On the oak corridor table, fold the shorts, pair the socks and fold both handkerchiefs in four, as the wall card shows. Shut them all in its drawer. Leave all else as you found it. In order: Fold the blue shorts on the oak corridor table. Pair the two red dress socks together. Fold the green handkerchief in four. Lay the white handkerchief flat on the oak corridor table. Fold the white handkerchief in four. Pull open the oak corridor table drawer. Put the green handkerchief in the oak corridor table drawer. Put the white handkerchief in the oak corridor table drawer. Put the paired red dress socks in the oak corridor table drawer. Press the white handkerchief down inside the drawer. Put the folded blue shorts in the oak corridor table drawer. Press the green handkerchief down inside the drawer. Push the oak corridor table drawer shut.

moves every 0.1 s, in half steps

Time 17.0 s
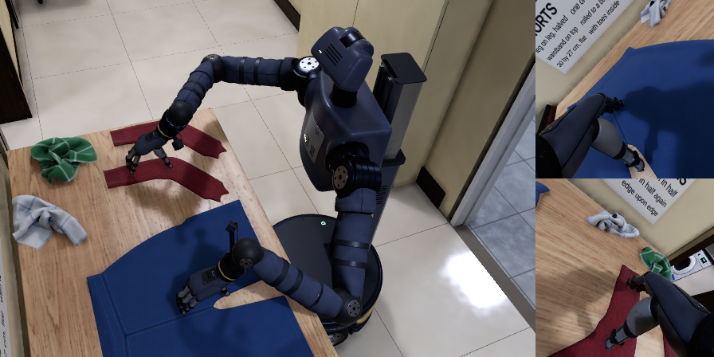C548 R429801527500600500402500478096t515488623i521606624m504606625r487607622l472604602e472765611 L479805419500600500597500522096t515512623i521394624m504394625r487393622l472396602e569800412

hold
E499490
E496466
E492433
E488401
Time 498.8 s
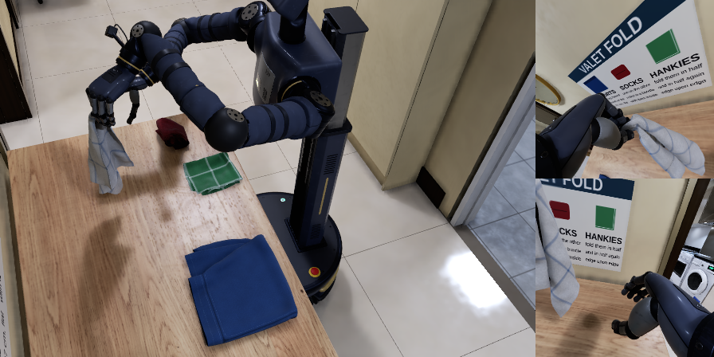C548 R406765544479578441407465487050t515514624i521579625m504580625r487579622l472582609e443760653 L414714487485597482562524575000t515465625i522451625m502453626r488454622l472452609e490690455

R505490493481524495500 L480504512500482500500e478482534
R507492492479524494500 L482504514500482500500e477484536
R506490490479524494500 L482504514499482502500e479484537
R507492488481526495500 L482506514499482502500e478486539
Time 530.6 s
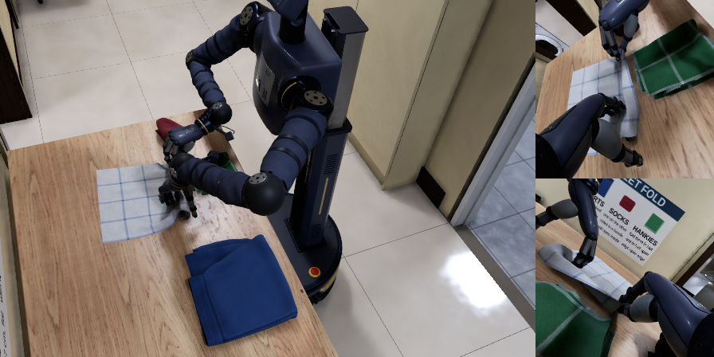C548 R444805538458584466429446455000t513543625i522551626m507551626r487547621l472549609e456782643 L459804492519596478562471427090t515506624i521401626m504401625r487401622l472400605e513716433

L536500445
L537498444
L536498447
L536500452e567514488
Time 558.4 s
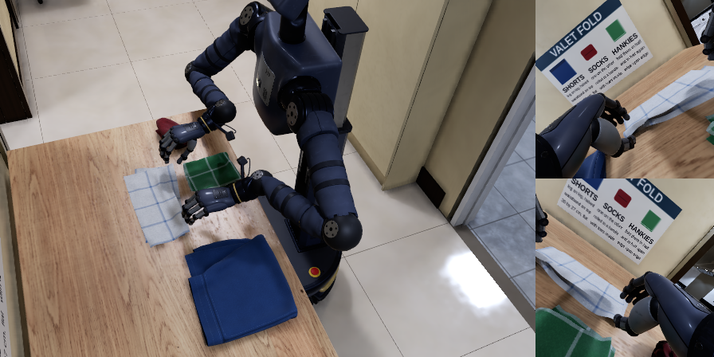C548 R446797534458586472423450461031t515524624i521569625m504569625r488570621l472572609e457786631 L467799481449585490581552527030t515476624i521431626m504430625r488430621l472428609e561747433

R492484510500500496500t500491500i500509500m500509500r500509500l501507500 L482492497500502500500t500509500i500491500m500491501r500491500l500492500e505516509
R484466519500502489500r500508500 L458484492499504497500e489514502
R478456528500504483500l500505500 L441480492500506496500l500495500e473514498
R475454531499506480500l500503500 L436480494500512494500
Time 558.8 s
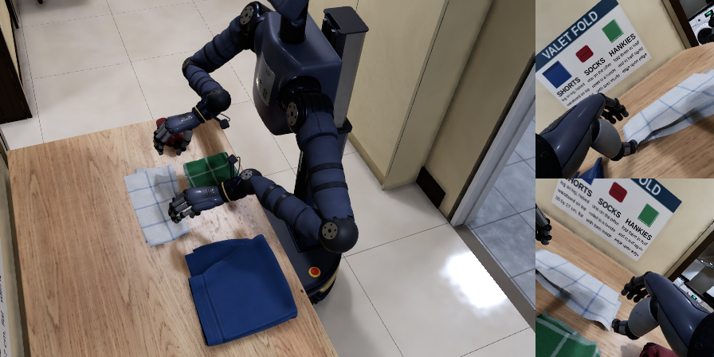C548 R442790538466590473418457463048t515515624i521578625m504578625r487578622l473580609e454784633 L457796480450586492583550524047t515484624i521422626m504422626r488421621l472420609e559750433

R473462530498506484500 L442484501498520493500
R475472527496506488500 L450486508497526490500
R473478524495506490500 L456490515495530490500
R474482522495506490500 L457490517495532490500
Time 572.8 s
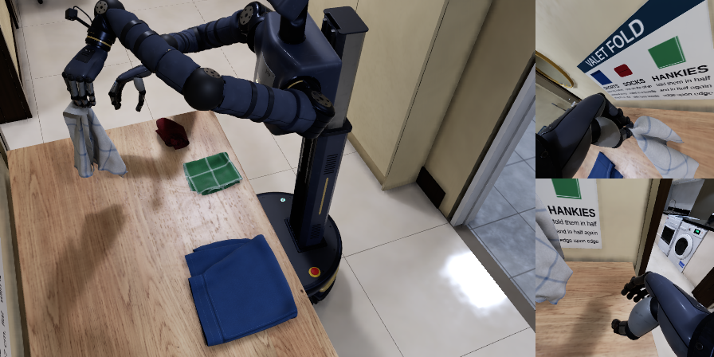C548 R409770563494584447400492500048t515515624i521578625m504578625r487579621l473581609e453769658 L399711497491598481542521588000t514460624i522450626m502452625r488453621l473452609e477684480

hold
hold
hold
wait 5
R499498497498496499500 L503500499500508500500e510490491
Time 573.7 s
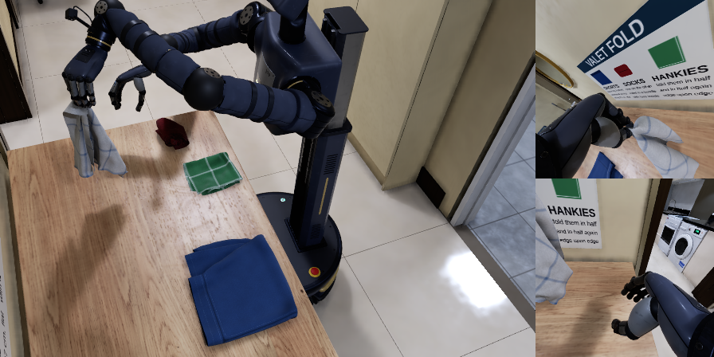C548 R409770563494584447400492500048t515515624i521578625m504578625r487579621l473581609e453769658 L399711497491598481542521588000t514460624i522450626m502452625r488453621l473452609e477684480

R496496494497494497500 L505500498500518500500e518482481
R492496493495490496500 L508498497501526498500
R489496489493488495500 L510500497501530498500
R489496489493486495500 L510500497500534500500
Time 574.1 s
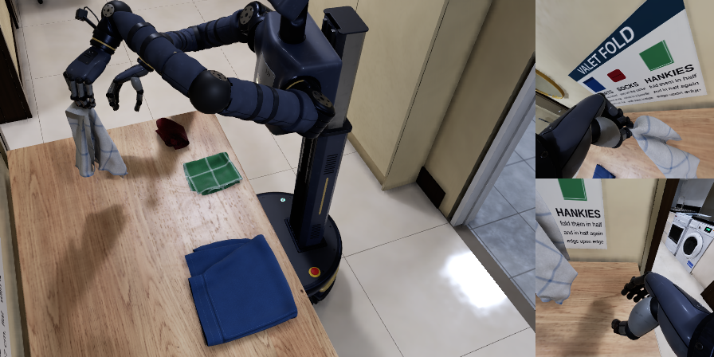C548 R407769561500582443400495493048t515515624i521578625m504578625r487579621l473581609e453768659 L400711497489598483557521580000t514460624i522450625m502452625r488453621l473452609e481682474

R489494489493486495500 L508500497500534500500e530500456
R489494489491486494500 L508500497500534500500
R490494487491486494500e495492502 L510500497500534500500
R490496487493488495500 L510500497501534498500e521520457
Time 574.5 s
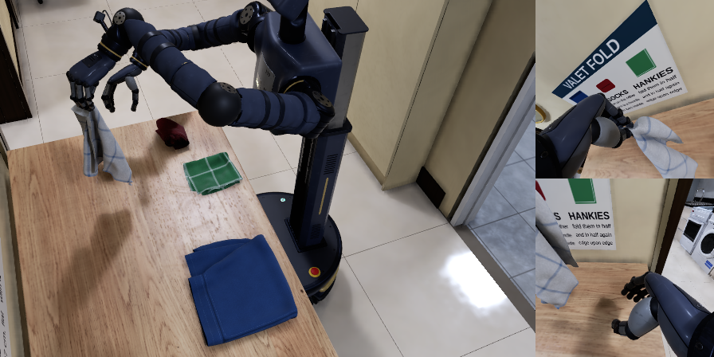C548 R406768558509579439401498483048t515515624i521578625m504578625r487579621l473581609e452767659 L402711497485598486575521562000t514460624i522450625m502452625r488453621l473452609e487682464

R490496487493488495500 L510500497501534498500
R491496486491486494500 L508502497500532500500
R491494486491486494500 L508500497500532500500
R491494486493488495500 L510500497503534499500
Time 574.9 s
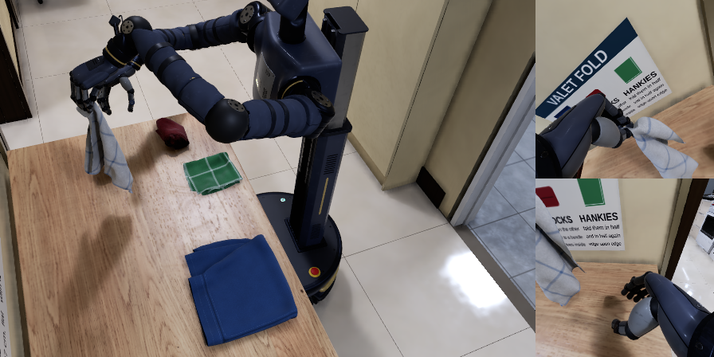C548 R404767555518575437404501473048t515515624i521578625m504578625r487579621l473581609e451767658 L404711496482598489588521542000t513460624i522450625m502452625r488453621l473452609e491687456

R491496486493488495500 L510500497503534499500
R491496484491486494500 L508500497500534500500
R489494483491486494500 L508500497500534500500
R489494485493486495500 L510502497501534498500
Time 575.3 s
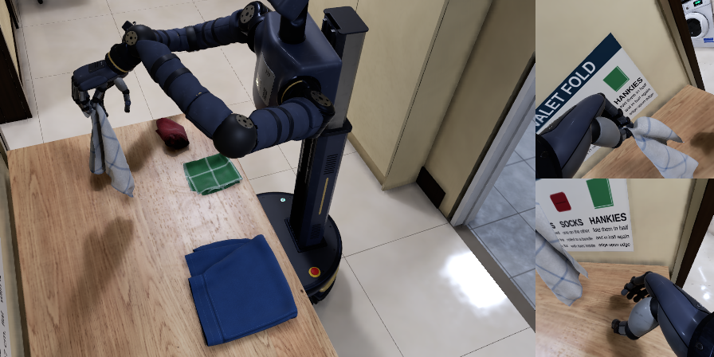C548 R402766552528571435407503464048t515515624i521578625m504578625r487579621l473581609e449767655 L405712496481598495596520519000t513460624i522451625m502451625r488453621l473452609e496691450

R491496484493488495500 L508500497500534500500
R491496484493488495500 L508500497500534500500
R492496482491486494500 L508500497501534498500e518516481
R491496484491486494500 L508500497501534498500
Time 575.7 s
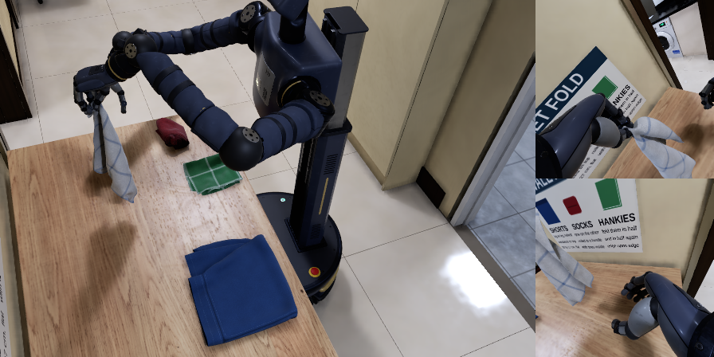C548 R400765548537566434411504454048t515515624i521578625m504578625r487579621l473581609e447767650 L407712495481598499598519494000t513460624i522451625m502451625r488453621l473452609e499695445

R491496484493488495500 L508500497500532500500
R492494482493488495500 L508500497500532500500
R493494480493486495500 L508500497500534500500
R493496480493486495500 L508500497501534498500
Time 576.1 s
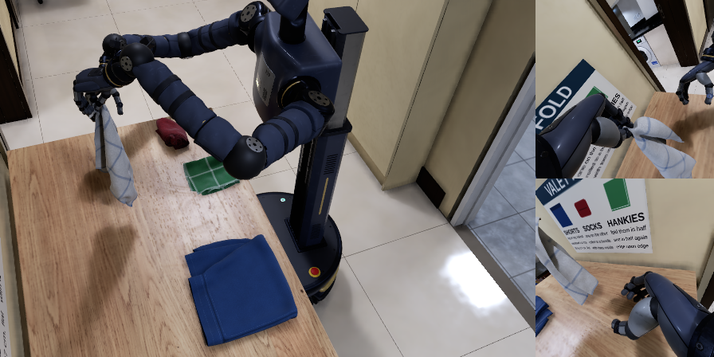C548 R399763544546561435416505445048t515515624i521578625m504578625r487579621l473581609e444768645 L409712495481598504593519470000t513460624i522451625m502451625r488453621l473452609e501699443

R493496480493488495500 L508500497501534498500
R493496480491488494500 L507502498500534500500
R494496478491486494500 L507500498500534500500
R492494477493486495500 L508500497501534498500e493508502
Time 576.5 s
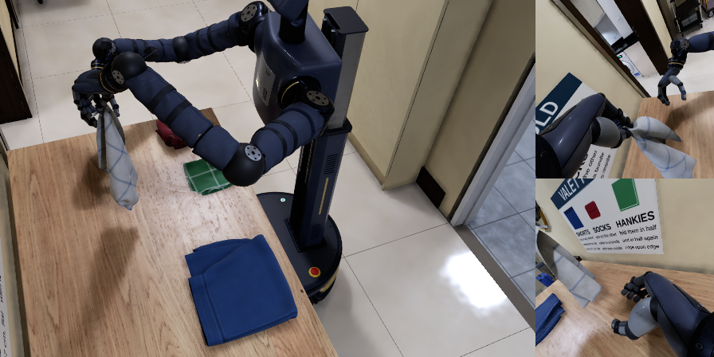C548 R398762540555555437423505437048t515515624i521578625m504578625r487579621l473581609e442768638 L410712494483598508583519448000t513460624i522451625m502451626r488453621l473452609e500704442

R492494476493488495500 L508500497501534498500
R494496476493488495500 L509502499500534500500
R496496477493486495500 L509502499500534500500
R494496476493486495500 L508500497501534498500
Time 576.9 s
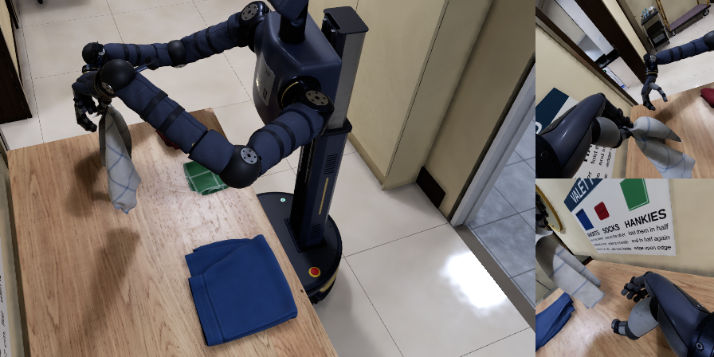C548 R397761535563550440429504429048t515515624i521578625m504578625r487579621l473581609e439767630 L412712494486598512567518429000t513460624i522451625m502451626r488453621l473452609e498706443

R495496474491488494500 L506500496501534498500
R495496474491488494500 L507500498500534500500
R495494474493486495500 L507500498498534499500
R496494473493486495500 L507500498498534499500
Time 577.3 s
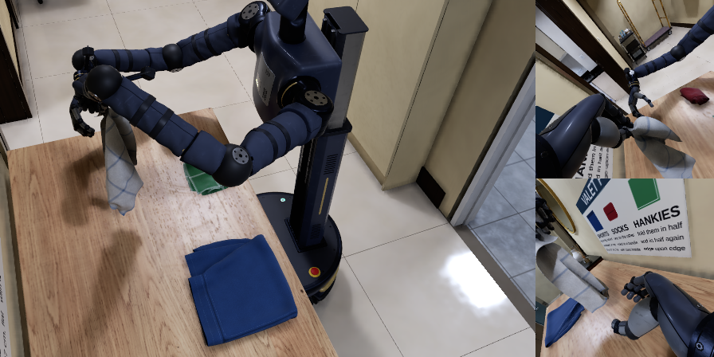C548 R396760529571544444437503422048t515515624i521578625m504578625r487579621l473581609e437764621 L414712494490598515547518414000t512460624i522451625m502451626r488453621l473452609e493707446

R496496473493488495500 L507500498501532498500
R497496475493488495500 L507500498501530498500
R498496478494490498500 L505500498500526500500
R498498482496492499500 L504500500498520499500
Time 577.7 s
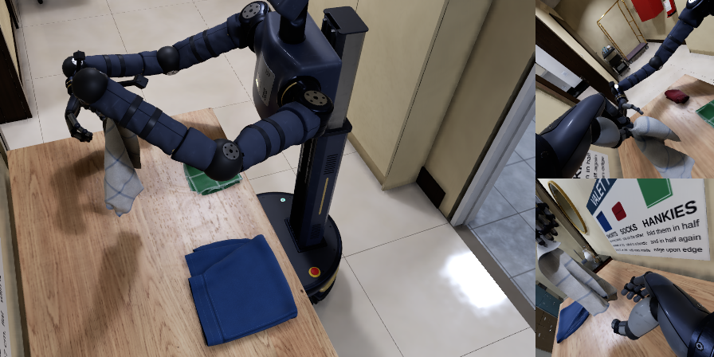C548 R395759524577539449444500417048t515515624i521578625m504578625r487579621l473581609e435761612 L415712493494598517527518405000t512460624i522451625m502451626r488453622l473452609e488708450

R500498489496494499500 L504500501498514499500e494490510
R500498496 L502498501t507468484
hold
R500498500
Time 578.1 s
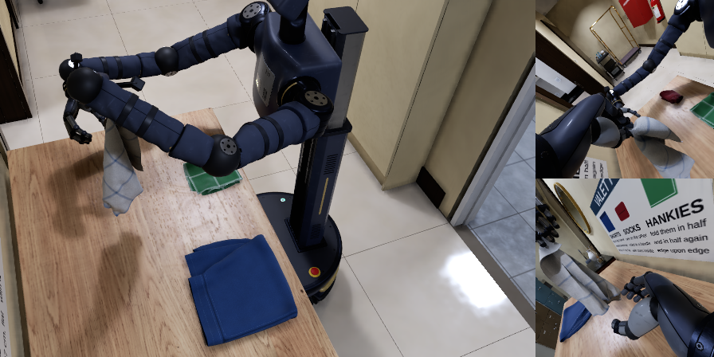C548 R395759523578537450447499415048t515515624i521578625m504578625r487579621l473581609e434760610 L416712493496598517521517404000t512460624i522451625m502451626r488453621l473452609e487706451

hold
hold
hold
hold
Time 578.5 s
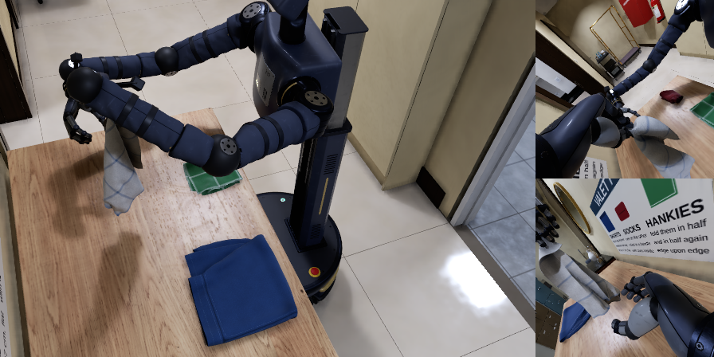C548 R395759523578537450446499416048t515515624i521578625m504578625r487579621l473581609e434760610 L416712493496598517521517404000t512460624i522451625m502451626r488453621l473452609e487706451

hold
hold
hold
hold
hold
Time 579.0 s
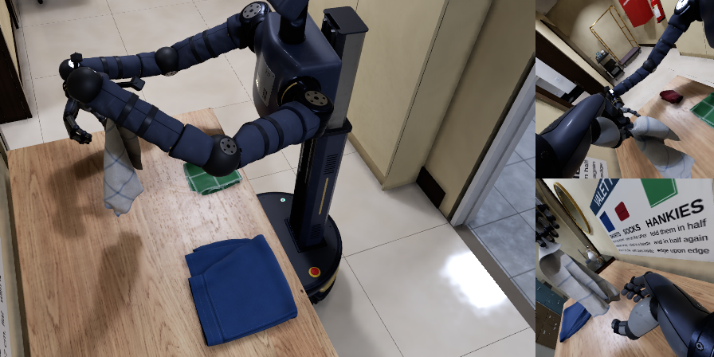C548 R395759523578537450446499416048t515515624i521578625m504578625r487579621l473581609e434760610 L416712493496598517521517404000t512460624i522451625m502451626r488453621l473452609e487706451

hold
hold
hold
hold
R502500501500504500500t500501500r500497500l500497500 L500500500500494500500
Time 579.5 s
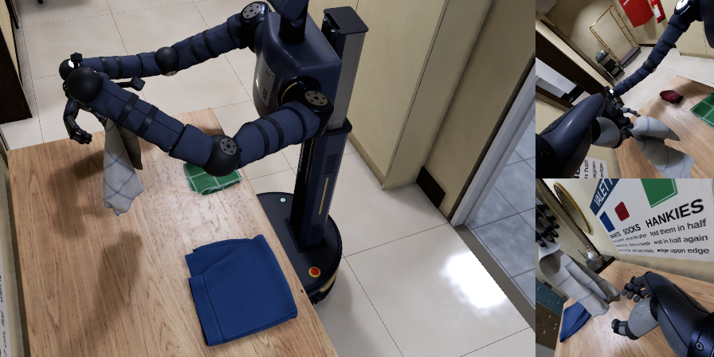C548 R395759523578537450446499416048t515515624i521578625m504578625r487579622l473581609e434760610 L416712493496598517522517404000t512460624i522451625m502451626r488453621l473452609e487706451

R502500501501510498500t500506500i500497500m500498500 L501500498500484500500
R503502503500514500500t500503500m500497500 L501500498502476501500
R505502504500516500500t500507500i500496500 L501500496502472501500
R507502505498516499500t500499500i500499500m500499500e512522535 L499500497500470500500
